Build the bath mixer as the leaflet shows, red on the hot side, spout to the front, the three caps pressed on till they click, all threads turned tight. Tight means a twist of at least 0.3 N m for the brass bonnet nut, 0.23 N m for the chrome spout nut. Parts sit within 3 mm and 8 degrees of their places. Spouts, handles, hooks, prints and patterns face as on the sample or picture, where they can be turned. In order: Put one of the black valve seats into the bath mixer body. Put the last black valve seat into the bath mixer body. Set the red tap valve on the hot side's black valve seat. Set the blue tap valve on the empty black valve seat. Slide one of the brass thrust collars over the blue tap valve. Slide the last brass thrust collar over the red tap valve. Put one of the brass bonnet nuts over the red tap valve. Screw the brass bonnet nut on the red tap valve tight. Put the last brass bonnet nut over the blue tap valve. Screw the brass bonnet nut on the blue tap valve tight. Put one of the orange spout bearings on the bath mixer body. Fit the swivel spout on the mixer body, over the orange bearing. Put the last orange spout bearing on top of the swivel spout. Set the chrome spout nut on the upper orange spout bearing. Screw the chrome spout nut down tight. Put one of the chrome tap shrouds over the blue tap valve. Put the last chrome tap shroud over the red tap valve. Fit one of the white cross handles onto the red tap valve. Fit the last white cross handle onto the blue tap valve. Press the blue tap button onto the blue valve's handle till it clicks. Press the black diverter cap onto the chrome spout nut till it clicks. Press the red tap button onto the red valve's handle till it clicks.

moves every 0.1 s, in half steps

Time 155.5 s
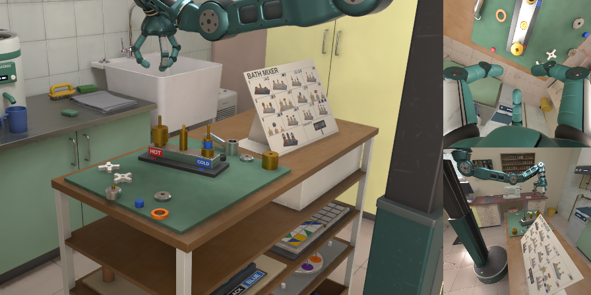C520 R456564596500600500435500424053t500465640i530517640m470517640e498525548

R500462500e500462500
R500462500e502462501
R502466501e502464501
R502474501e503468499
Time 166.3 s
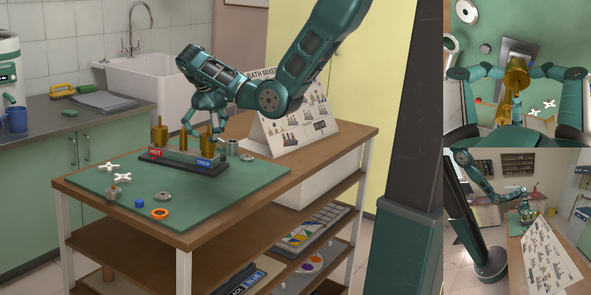C520 R492611579500600500441500419045t500468636i526515637m474515637e533565527

R503500499498394499500t500498500i502501500
R501500498500392500500t500498501i503501501m498501500
R500498500502394501500m498501501
R500500500500394500500t500499501i502501502m498501502
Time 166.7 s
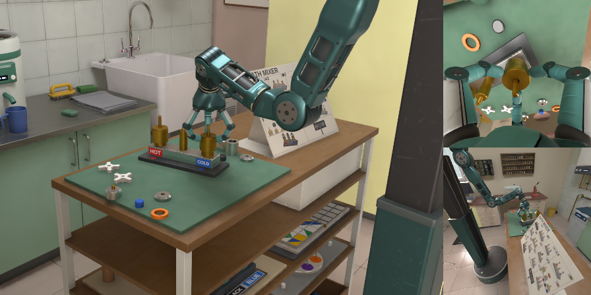C520 R492611578500600500515500401050t500466637i529517638m472516637e543571521

R502500501500394500500t500500501
R501500503501418503500t500506499i496497499m504498499
R499500502501460503500
hold
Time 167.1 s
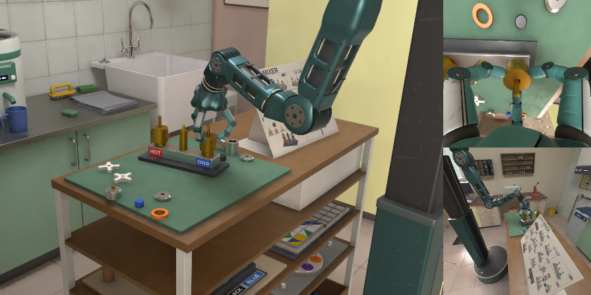C520 R492611579500600500558500418044t500470637i526515638m474515637e548572520

R498500499500502500500t500497500m501499499
R499500497500526500500t500501499i493496496m506497497
R501500498498566499500t500506497i489493493m511494494
R498500499498594499500t500510496i485492491m514492492
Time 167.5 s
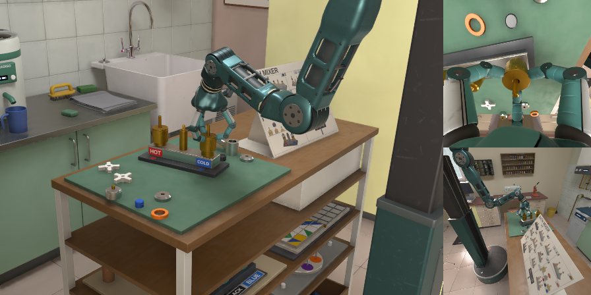C520 R492611578500600499530499405042t500469637i524514636m476514636e546572520

R497498501500602500500i487493493
R499498502503602499500m512493493
R499498502501604498500
R499498502500604500500
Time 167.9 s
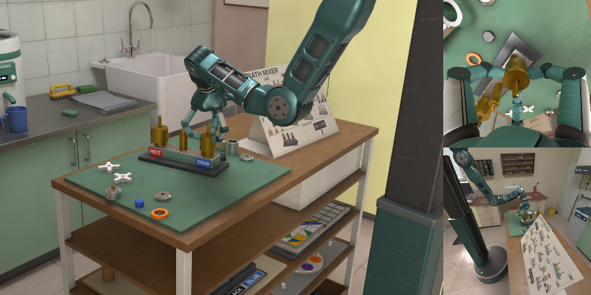C520 R492611578500600500458500409041t500469637i524514636m476514636e538568523

R499498502500604500500
R502498501500584500500t500505498i494496497m506496497
R504498501500546500500t500499500i499500500m501500500
R504498499498494499500i501500500m499500500
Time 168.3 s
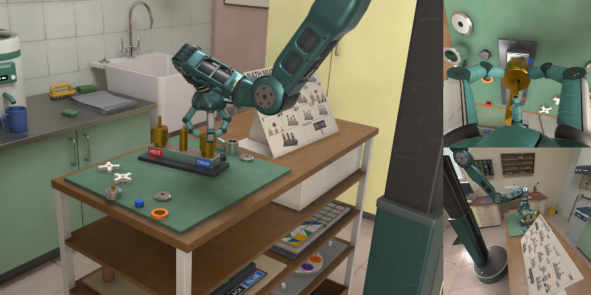C520 R492611579500600500421500439043t500468637i525515637m475514637e531564529

R503500499498440499500t500499503i501501500m499500500
R503500499500404500500t500498504i501501499m499501499
R503500499500392500500
R503500499500392500500t500500499
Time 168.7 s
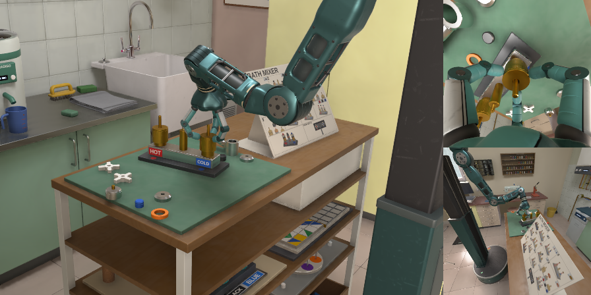C520 R492611578501600499475499403047t500466641i526515636m473515636e538568524

R500500500500392500500t500502498
R500500500501392503500
R500500500501392503500t500501499
R499500502501418503500t500500498i496498501m504498501
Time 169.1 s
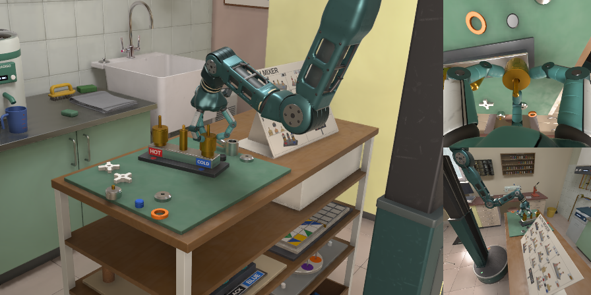C520 R492611578500600500549500413046t500467639i527515636m474515636e547572520

hold
Ri500500501
Rt500504498i496498497m504498497
Rt500508496i491495494m509495494
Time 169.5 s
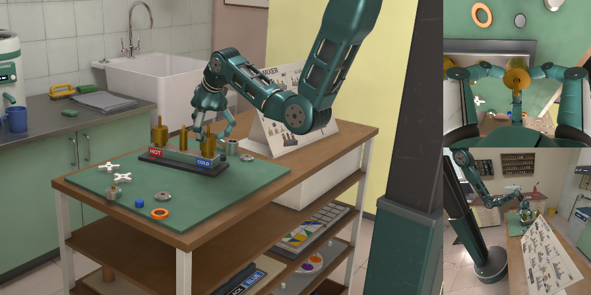C520 R492611578500600500556500417043t500469637i526515636m476514636e548572520

Rt500511495i486492492m513493492
Rt500509496m512493493
R500500500500522500500
R500500500500562500500
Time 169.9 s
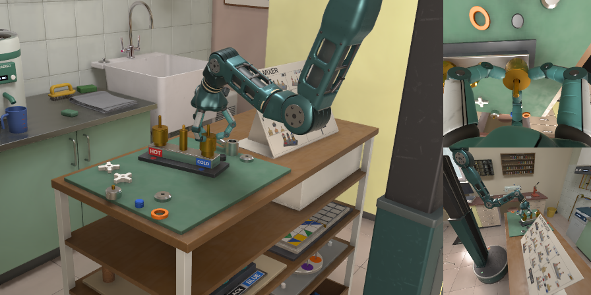C520 R492611579500600500546500411041t500470636i525514636m476514636e548572520

R498500499500592500500
R498500499500602500500
R500500500500602500500
R500500500500604500500
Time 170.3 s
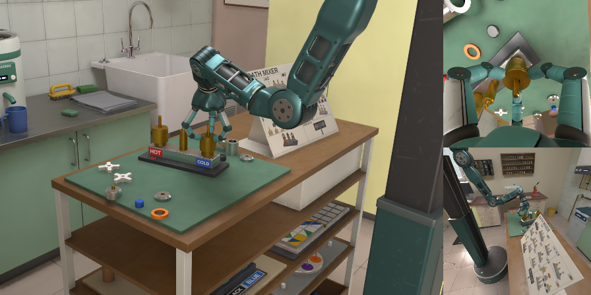C520 R492611579500600500476500403041t500470636i525514636m476514636e540570522

R500500500500604500500
R500500500500604500500
R500500500500582500500t500504498i493497497m506497497
R503500499500546500500t500501500i499500500m501500500
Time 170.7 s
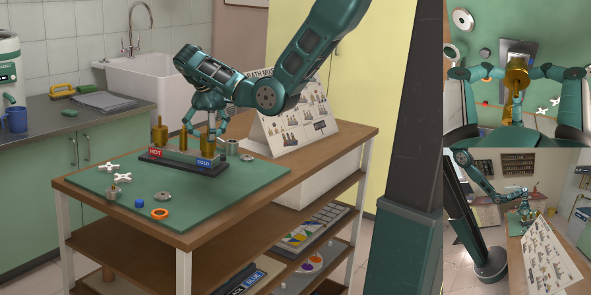C520 R492611579500600500422500437041t500470636i525514636m476514636e531564528

R503500499500494500500t500499500i501500500m499500500
R503500499498440499500t500498500i501501500m499501500
R501500498500404500500t500498500i502501500m499501499
R501500498500392500500t500497502i502501502m499501500
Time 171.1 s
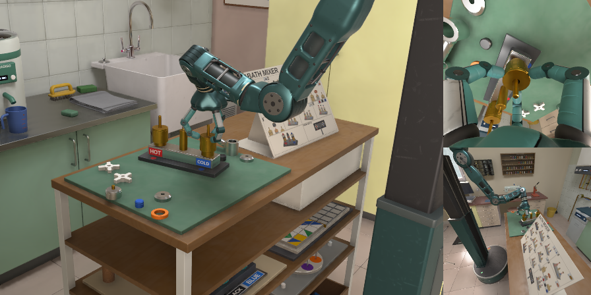C520 R492611578500600500457500409046t500467637i527515636m474515636e535567525

R503500499500392500500t500498501i502501502m498501501
R502500501502394501500
R500500500501392503500t500500501m498501502
R500500500499392502500i501501501
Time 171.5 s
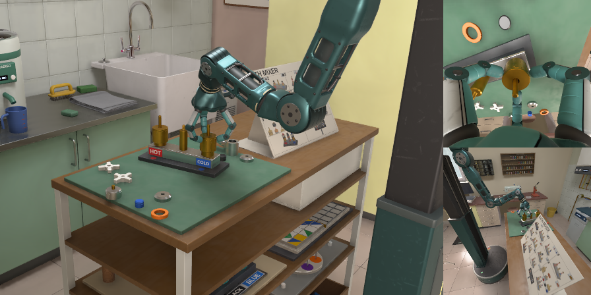C520 R492611578500600500533500406050t500466638i528516638m472516638e545571520

R499498502500418500500t500506499i496498499m504498499
R499500502502460501500t500506498
R499500502
R500500500500504500500t500498500i502501500m504497500
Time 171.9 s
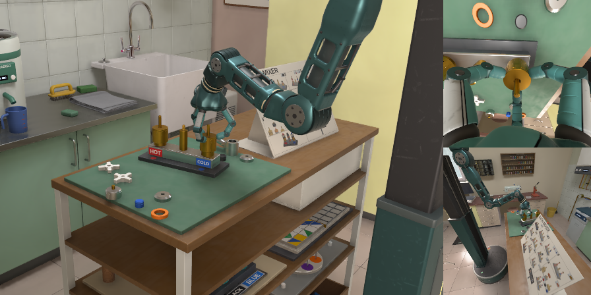C520 R492611579500600500558500418043t500470637i526515637m475515637e548572520

R500500500500528500500t500499500i496498498m503498499
R501500498500564500500t500504498i490494495m508495496
R500500500500592500500t500509496i485491492m512493493
R497500501500602500500t500510495m512493492
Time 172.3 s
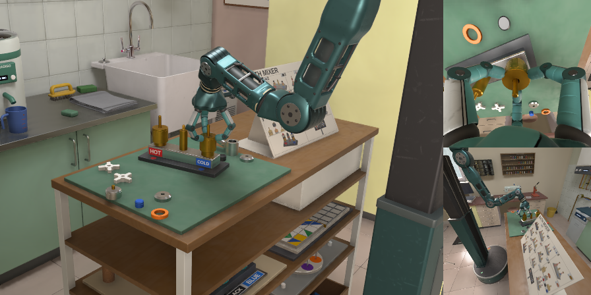C520 R492611578500600500513500401041t500469637i524514636m476514636e545571520

R497500501500604500500i488493493
R499500502500604500500t500509496
R499500502500602500500
R499500502500604500500m512492492
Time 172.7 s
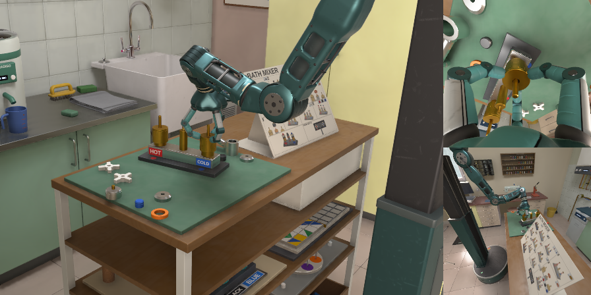C520 R492611579500600500442500419041t500470637i524514636m476514636e535567525

R502500501500582500500t500504498i494496497m506496497
R502500501498546499500t500500499i499500500m501500500
R503500499498494499500t500499500i501500500m499500500
R503500499500440500500t500498500i501501500m499501500
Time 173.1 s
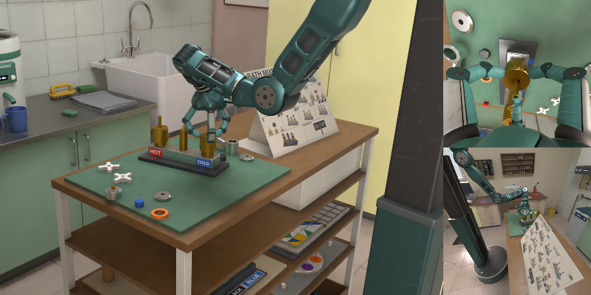C520 R492611579500600500427500431044t500468637i525515637m475515637e531564528

R503500499500404500500i501501500m498501500
R503500499500394500500t500497502i502501500m498501500
R502500501500392500500i503502501m497502501
R500500500500392500500m498501501
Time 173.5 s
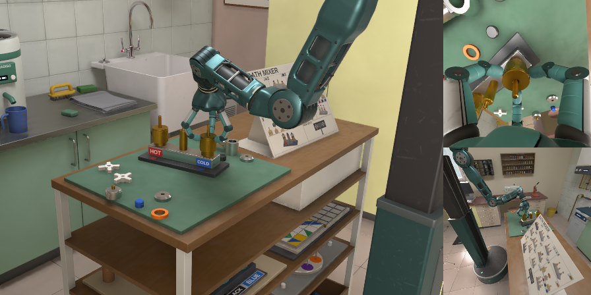C520 R492611578501600499495499400050t500465639i528516637m472516637e540570522

R500500500500392500500i502501502m498501502
R500500500501394503500
R499500502501420503500t500507498i496498499m504498499
hold
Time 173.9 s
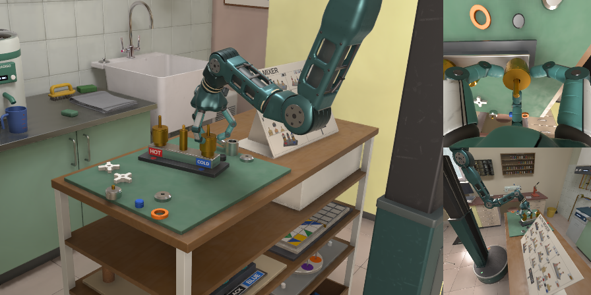C520 R492611579500600500556500417047t500469638i527516638m473516638e548572520

Rt500505498
Rt500497500i502501500m503498499
Rt500499500i496498498m503498498
Rt500503499i490494495m508495496
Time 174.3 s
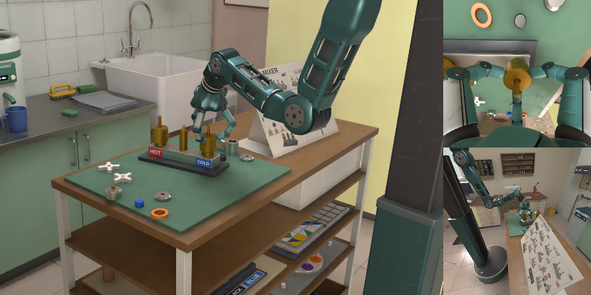C520 R492612578500600500556500417044t500468638i526515637m475514637e548572520

Rt500509497i486492492m513493493
R499498502500522500500t500509496i485492491m513492492
R499500502500562500500i486492492
R498500499500592500500
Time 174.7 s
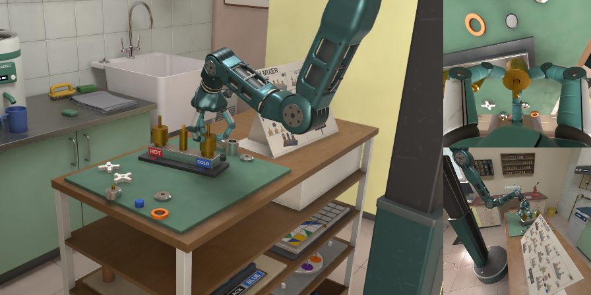C520 R492612579500600500531500405041t500470637i525514636m476514636e547572520

R500498500500602500500
R500498500501604498500
R500498500501604498500
R500498500500604500500
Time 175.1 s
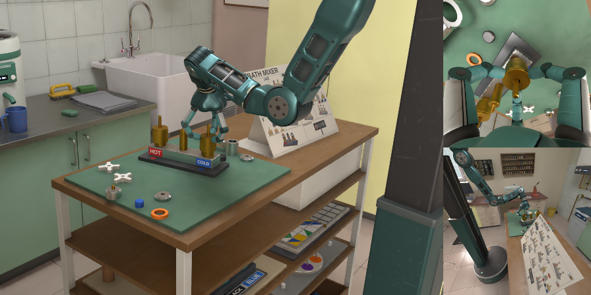C520 R492612579500600500458500409041t500470637i525514636m476514636e538569523

R500498500500604500500
R502498501500582500500t500504499i493496497m507496497
R503498499498546499500t500499500i499500500m501500500
R503498499498494499500i501500500m499500500
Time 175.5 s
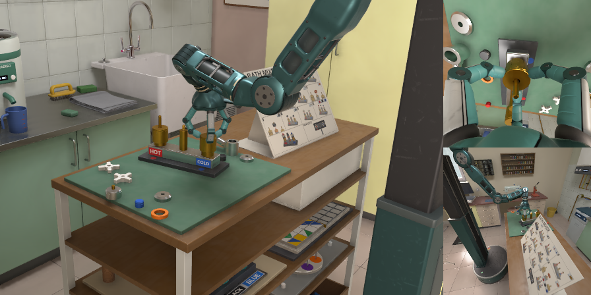C520 R492611579500600500421500439043t500469638i526515637m475514637e531564529

R503500499498440499500t500498500i501501500m499501500
R503500497500404500500t500498499i501501499m499501499
R503500499500392500500t500497501i502501500m498501499
R503500499502392501500t500497502i503502502m497501501
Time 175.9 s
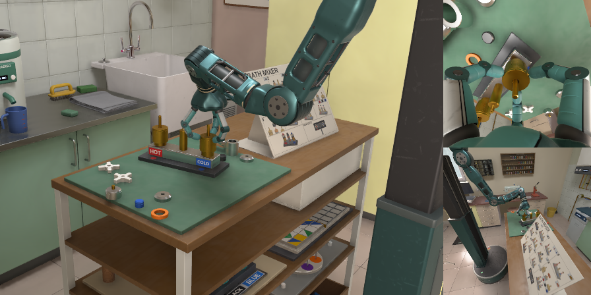C520 R492611578501600499476499403048t500466638i527516637m473516636e538568524

R500500500502394501500
R500500500500394500500t500500501m498501503
R499500502499392502500t500501500m499501501
R499500502501416503500t500507497i496498498m504498499
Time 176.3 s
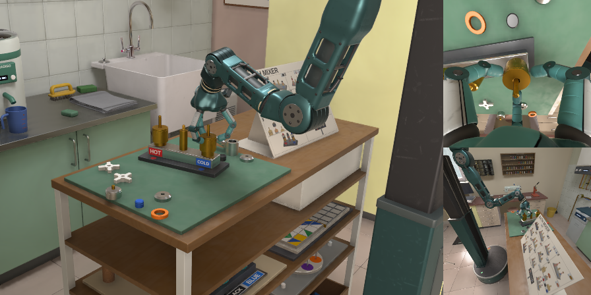C520 R492612578500600500550499413051t500466639i529517639m471517639e546572520

R499500502
Rt500504498m504498498
R500500500500504500500t500497501i502501500m503498499
R500500500500526500500t500499501i496498498m504498498
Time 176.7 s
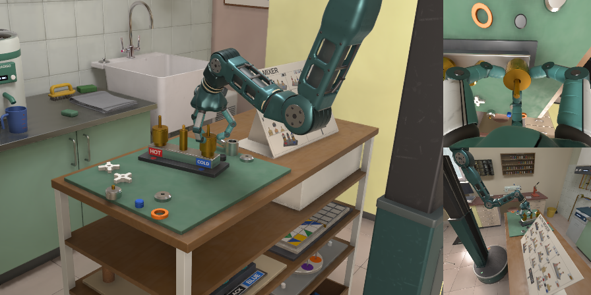C520 R492612579500600500555500417046t500468638i528516637m475515637e548572520

R500500500500564500500t500504499i490494495m508495496
R500500500500592500500t500509496i486492492m513492492
R499498502500602500500t500510495i487493492m513492492
R499498502500604500500i488493493
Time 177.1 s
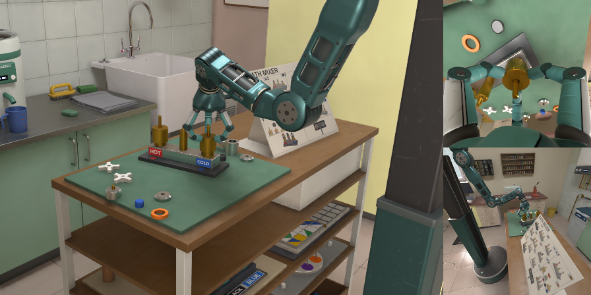C520 R492612578500600500494500400041t500469638i524514636m476514636e543571521

R499498502500604500500t500509496
R499498502500602500500
R500498500500602500500
R502498501500582500500t500504498i494496497m506496497
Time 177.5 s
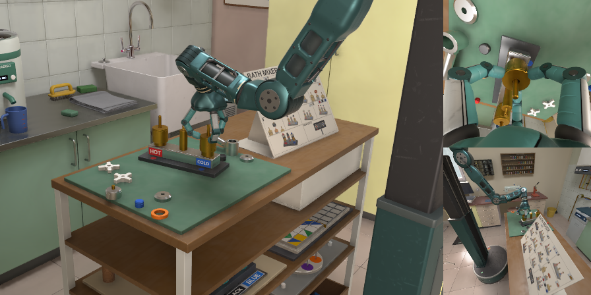C520 R492612579500600500429500430041t500469638i524514636m476514636e533566527

R503498499500546500500t500500499i499500500m501500500
R503498499500494500500t500499500i501500500m499500500
R503500499498440499500t500498500i501501500m499501500
R503500499498406499500t500498500i502501500m499501500
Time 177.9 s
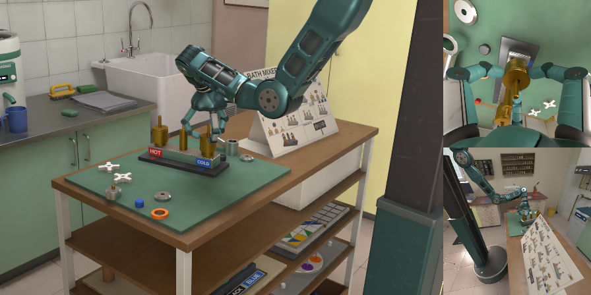C520 R492612579500600499440500420045t500467638i526515636m474515637e533565527

R503500499500394500500t500497501i502501500m498501499
R502500501502392501500t500497502i503502502m497501501
R502500501502392501500i502501502m498501501
R500500500500392500500t500500501m498501502
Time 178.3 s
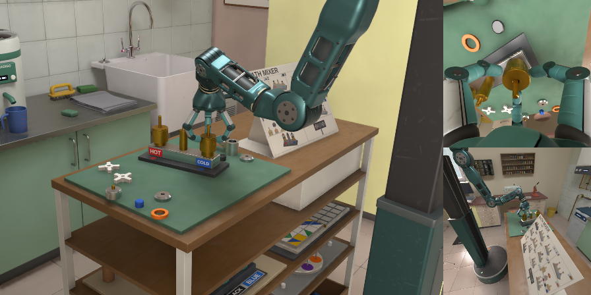C520 R492612578500600500515500401051t500464640i529516638m472516637e543571521

R500500500500392500500t500501500
R499498502501418503500t500508497i496498499m504498499
Rt500507497i496498498
R500500500500494500500
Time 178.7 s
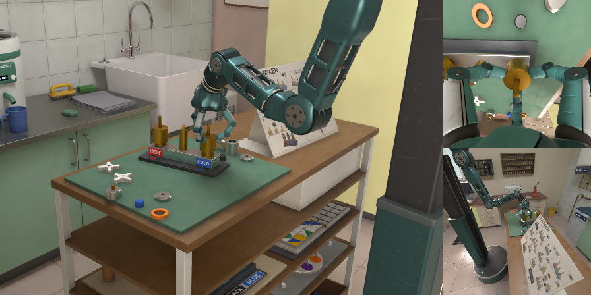C520 R492611579500600500557500418044t500470638i526515637m474515637e548572520

Rt500497500m504498499
Rt500500499i495497497m505497497
Rt500505498i489494495m510494495
Rt500510497i485492492m513492492
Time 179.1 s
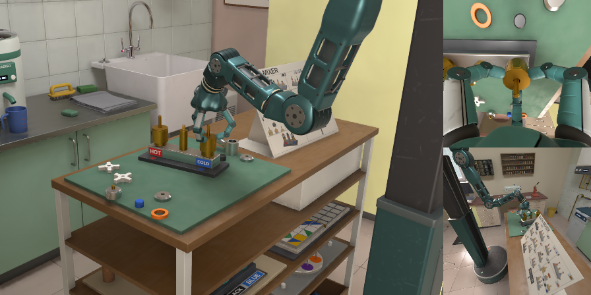C520 R492612578500600500556500417041t500470637i525514636m476514636e548572520

R499500502500522500500
R497500501500562500500
R498500499500592500500
R500502500500602500500
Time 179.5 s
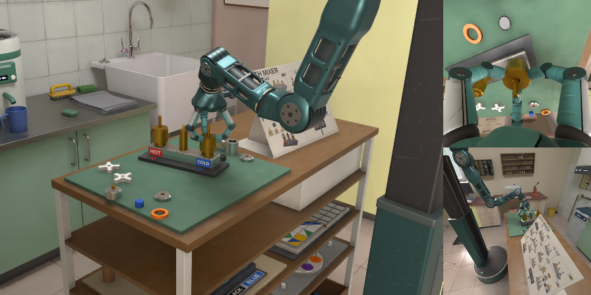C520 R492612578500600500513500401040t500470637i524514636m476514636e545571520

R500502500500604500500t500508496
R500502500498604499500
R500502500498604499500
R500502500501604498500
